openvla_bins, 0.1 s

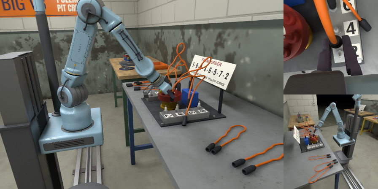R 144 0 944, 67 64 38, 24 30 -92, 18. Base. Camera 1297, -3 -94 -33

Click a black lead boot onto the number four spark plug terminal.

128 128 128 129 129 127 0 128 128 128
